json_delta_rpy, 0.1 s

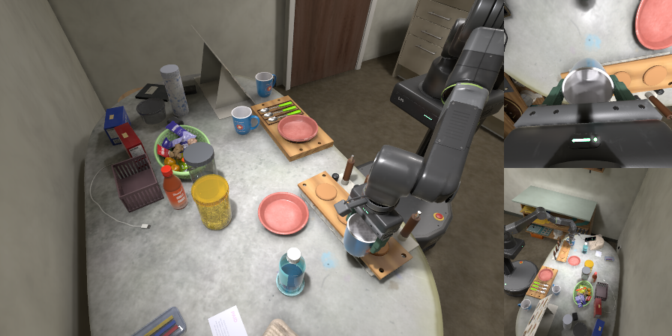R 694 335 142, 0 -1 -100, -1 -100 1, 81. Base. Camera 1053 553 748, -25 -64 -73, -91 41 -5

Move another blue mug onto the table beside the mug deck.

{"arm": {"position": {"x": -12.1, "y": 24.8, "z": -0.5}, "rotation": {"roll": -0.2, "pitch": 0.0, "yaw": -4.7}, "grip": 0.65}}
